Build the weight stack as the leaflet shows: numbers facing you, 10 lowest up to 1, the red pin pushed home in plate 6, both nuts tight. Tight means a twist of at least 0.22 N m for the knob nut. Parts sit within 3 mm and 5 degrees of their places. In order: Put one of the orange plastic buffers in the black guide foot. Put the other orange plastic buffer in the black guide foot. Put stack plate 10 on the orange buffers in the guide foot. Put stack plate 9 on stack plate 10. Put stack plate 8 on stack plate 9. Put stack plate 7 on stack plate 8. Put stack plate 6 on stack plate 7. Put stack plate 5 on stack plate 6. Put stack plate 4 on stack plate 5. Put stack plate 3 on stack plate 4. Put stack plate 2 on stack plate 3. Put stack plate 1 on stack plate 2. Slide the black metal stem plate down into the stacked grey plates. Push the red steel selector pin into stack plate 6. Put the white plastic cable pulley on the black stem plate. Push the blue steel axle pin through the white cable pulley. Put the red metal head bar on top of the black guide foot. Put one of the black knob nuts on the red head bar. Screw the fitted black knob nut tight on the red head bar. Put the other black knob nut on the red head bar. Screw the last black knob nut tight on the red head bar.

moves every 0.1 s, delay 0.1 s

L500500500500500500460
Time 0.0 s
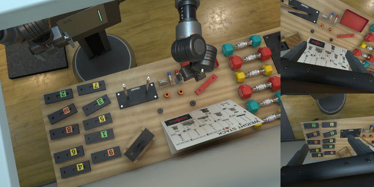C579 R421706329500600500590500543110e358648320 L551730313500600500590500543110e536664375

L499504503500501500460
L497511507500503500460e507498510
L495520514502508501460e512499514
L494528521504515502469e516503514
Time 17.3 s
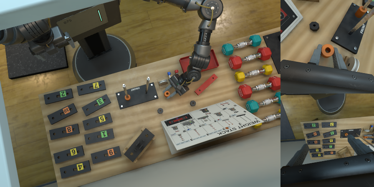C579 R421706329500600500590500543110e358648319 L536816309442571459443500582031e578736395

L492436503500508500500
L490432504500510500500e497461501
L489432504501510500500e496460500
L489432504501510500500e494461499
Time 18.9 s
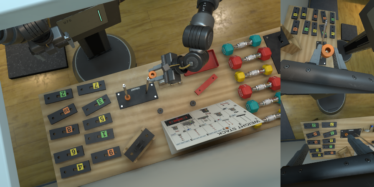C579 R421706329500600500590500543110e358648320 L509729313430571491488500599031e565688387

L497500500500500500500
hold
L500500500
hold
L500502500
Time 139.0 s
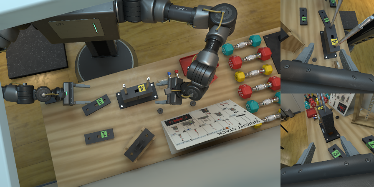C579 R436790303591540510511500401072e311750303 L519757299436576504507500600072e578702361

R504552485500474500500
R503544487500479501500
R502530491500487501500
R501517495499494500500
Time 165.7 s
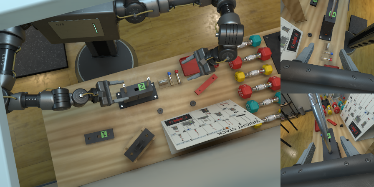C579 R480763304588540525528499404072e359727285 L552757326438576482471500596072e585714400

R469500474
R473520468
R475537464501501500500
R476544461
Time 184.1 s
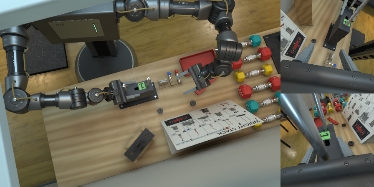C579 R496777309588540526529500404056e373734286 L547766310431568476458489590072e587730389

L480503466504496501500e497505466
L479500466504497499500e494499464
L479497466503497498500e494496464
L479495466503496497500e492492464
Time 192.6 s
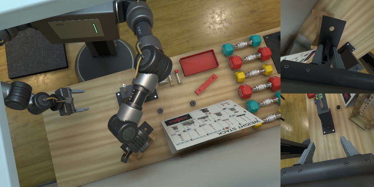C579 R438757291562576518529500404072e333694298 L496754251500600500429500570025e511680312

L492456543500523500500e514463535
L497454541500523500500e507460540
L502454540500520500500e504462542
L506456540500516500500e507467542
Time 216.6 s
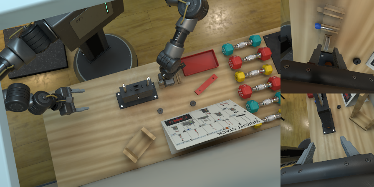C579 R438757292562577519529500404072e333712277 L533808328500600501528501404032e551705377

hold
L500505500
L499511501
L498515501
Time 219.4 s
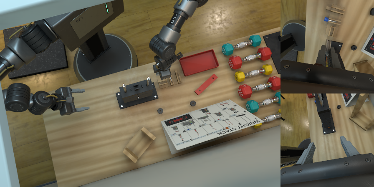C579 R438757292561577519529500404072e333712277 L524782333501600499528499404012e548686384

L455462517501499501500e481472506
L460462506e478474502
L468463489e473478495
L476464473
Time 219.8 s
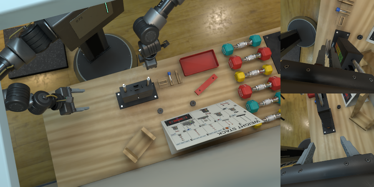C579 R438757292562577519529500404072e333712277 L507766339501600500529500404012e540674387

R500500499 L483463458
L488464450
L490473451
L492482456
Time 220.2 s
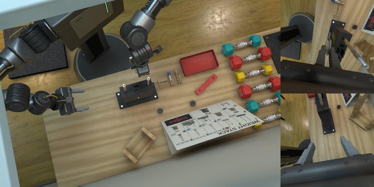C579 R438757292561577519529500404072e333712277 L499751324500600501529501404012e525668381

L494497468
L497508479
L499514490
L501514497
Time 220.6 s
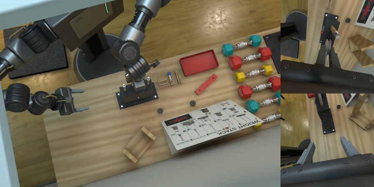C579 R438757291562577519529500404072e333712277 L496748310500600501529501404012e512670372

L500508500
hold
hold
L500500500
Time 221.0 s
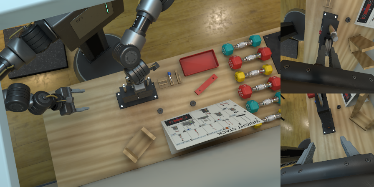C579 R438757292562577519529500404072e333712277 L496751309500600500529500404012e513672370

hold
L501502500
L500506501
L499508501
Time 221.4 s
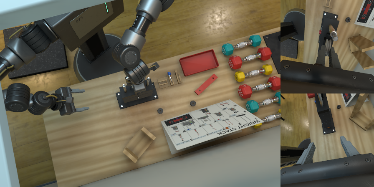C579 R438757292562577519529500404072e333712277 L496752309500600500529500404012e513672370

L499509500499500500500
L500507500
hold
hold
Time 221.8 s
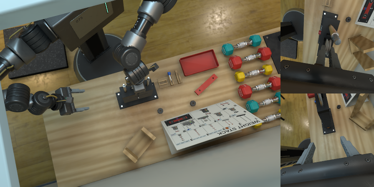C579 R438757292562577519529500404072e333712277 L496755309500600499529500404012e515674370

hold
L500504500
L500509500e499502498
L500515500
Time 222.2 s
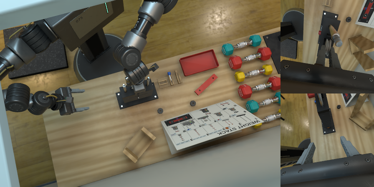C579 R438757292562577519529500404072e333712277 L496756309500600499529500404012e516674369

L500516500
L500514501
L500508500
L500503500
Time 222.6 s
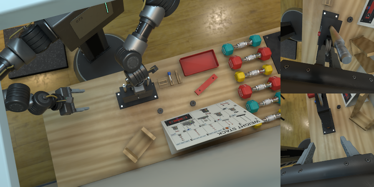C579 R438757292562577519529500404072e333713277 L496762309500600500529500404012e517677368

hold
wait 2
L500501500500500500517
hold
hold
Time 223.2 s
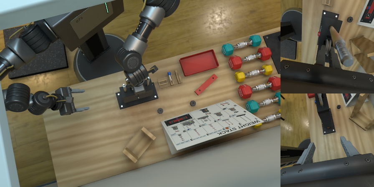C579 R438757292562577519529500404072e333713277 L496763309500600499529499404014e517677368

hold
hold
hold
L500495501
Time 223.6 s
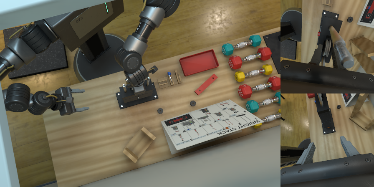C579 R438757292562577519529500404072e333713277 L496763309500600499529499404029e517677368

L500487501
L501474500501503499500
L501459500501508499500
L501454504501514498500
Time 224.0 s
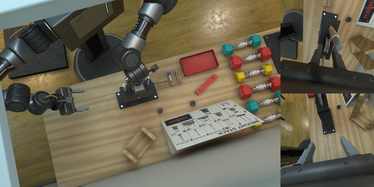C579 R438757292561577519529500404072e333713277 L496756309501600500526500403029e515675369

L502459510500518497500
L506479520500521496500
L510502530500523496500
L513523539500525497508e530491524
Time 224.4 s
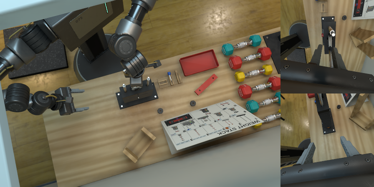C579 R437757292562576519529500404072e333713277 L497743314505600499499499400029e509664376

L514537544500525497500
L514544548499524496500
L513545548499524496500
L514545545499524497500
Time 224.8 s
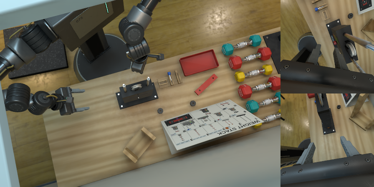C579 R438757292562577519529500404072e333713277 L503758332510599495465499406037e523663385

L517546540499524497500e529514508
L522546530498524497500e528519504
L529547519498524497500e531528500
L535549507498524498500e536537499
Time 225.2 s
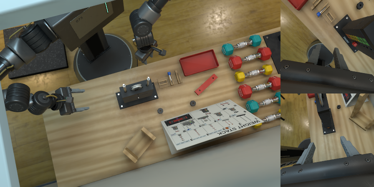C579 R438757292562577519529500404072e333712277 L511777347512599489435499424037e536669389

L541550497498524498500
L543549491497524497500e544554506
L543549489496524497500e548565514
L541547490497521498500e544565520
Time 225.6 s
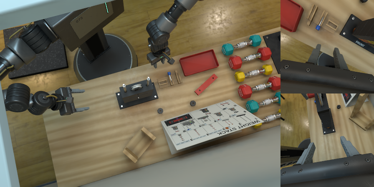C579 R438757291562577519529500404072e333713277 L527797346510598482413500451037e552687390

L537541491497517499500e532551521
L529531493498512499500e521540516
L519520495499507499500e514528512
L509510497e507517506
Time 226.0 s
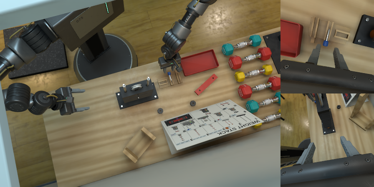C579 R438757292562577519529500404072e333712277 L541813343507597477404500471037e566709397

L504504499
hold
L500499499
hold
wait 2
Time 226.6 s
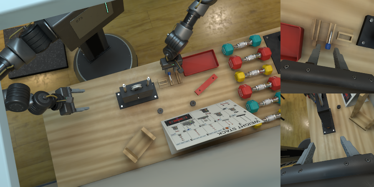C579 R438757292562577519529500404072e333712277 L542815342507597477404500472037e568714399

L499505500
L498511500
L498516500
L499516500
L499513500
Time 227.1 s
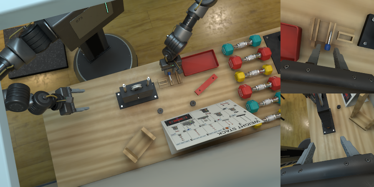C579 R438757292562577519529500404072e333712277 L542818342507597477404500472037e568716398

L500508500
L500504500
hold
hold
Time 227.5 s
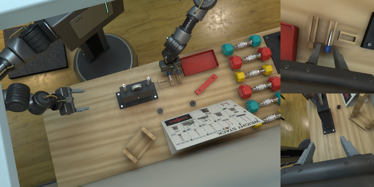C579 R438757292562577519529500404072e333712277 L541822342507597477404500472037e568720397

L500500501500500500464
hold
hold
hold
hold
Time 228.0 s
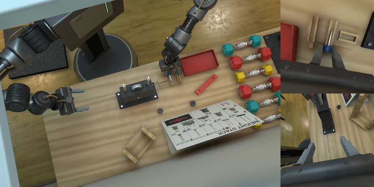C579 R438757292562577519529500404072e333712277 L541823342507597477404500472019e568720397

hold
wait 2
L499493503
L498484508
L495471514
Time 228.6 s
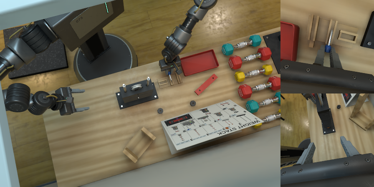C579 R438757291561577519529500404072e333712277 L541821343507597477404500472016e569719398

L492461518
L488451516e496460513
L483447511500500500500e490455508
L476445501e483453499
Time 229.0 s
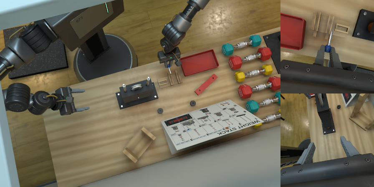C579 R438757292561577519529500404072e333712277 L538804349507597476404500472016e569708403

L470447492e477455491
L467448485e472456486
L464449481e468458484
L462455479e466464482
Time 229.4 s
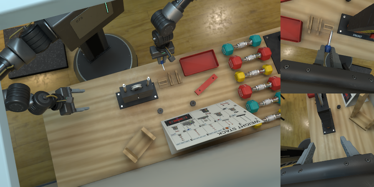C579 R438757292561577519529500404072e333712277 L525782345507597476404500472016e560689401

L459462478e465470479
L454473475e462478472
L451483473500499501500e461485467
L452493473
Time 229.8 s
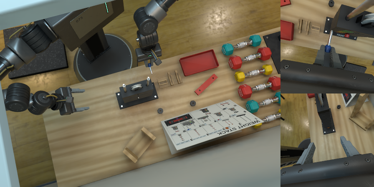C579 R438757292561577519529500404072e333712277 L508768336507597477404500472016e546676392

L458498476
L469501483
L479501489
L490500495
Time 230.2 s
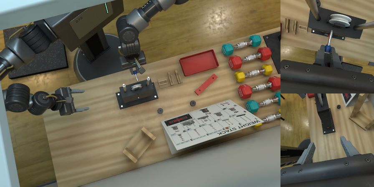C579 R438757291562577519529500404072e333712277 L492767327507597477404500471016e532674379

hold
hold
L501500500
hold
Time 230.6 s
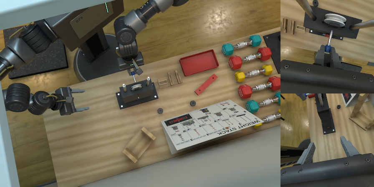C579 R438757292562577519529500404072e333712277 L490767326507597477404500471016e530674378

L501500498
L501500496500500499500
L502500493
L502500491
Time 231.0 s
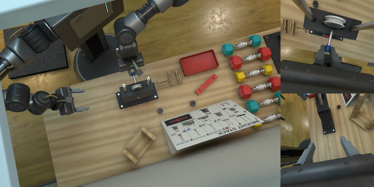C579 R438757292562577519529500404072e333712277 L491767325507597477404500471016e529675377

L503500490
L503500492
L503500495
hold
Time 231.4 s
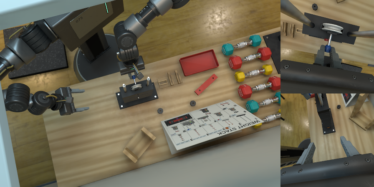C579 R438757292562577519529500404072e333712277 L491767321507597477404500471016e529675376

hold
hold
L502500496
L504500491
L505500486
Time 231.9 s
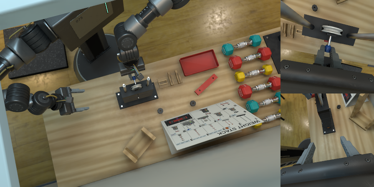C579 R438757292562577519529500404072e333712277 L492767320507597477404500471016e528676376

R500500500 L505500484
L504500488
L503500494
hold
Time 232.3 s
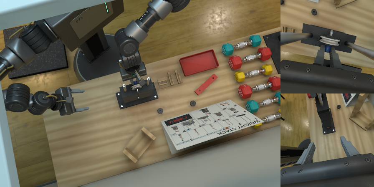C579 R438757291562577519529500404072e333712277 L493767315507597477404500471016e527677374

L501500498
hold
hold
L501500499500500500500
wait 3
L501500499500500500516
hold
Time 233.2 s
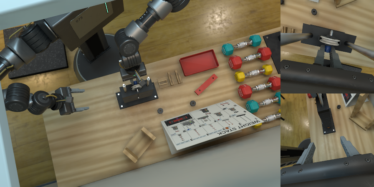C579 R438757292562577519529500404072e333713277 L493767315507597478404500471016e527677373

hold
hold
hold
L499500501
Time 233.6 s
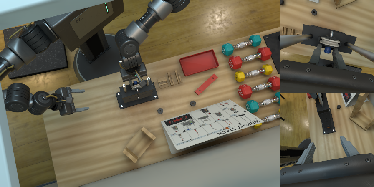C579 R438757291562577519529500404072e333713277 L494768314507597478404500471032e527677373

L499498503
L498492507499501500500
L499485513500502500500
L503480521501505500500
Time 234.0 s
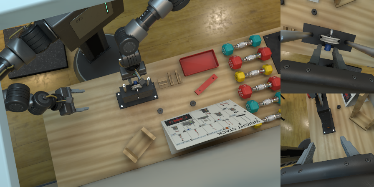C579 R438757291562577519529500404072e333712277 L493765316507597477404500472032e527677374

L512481524502509501500
L528489520503514501500
L544500513504517501520
L557510506504518501500
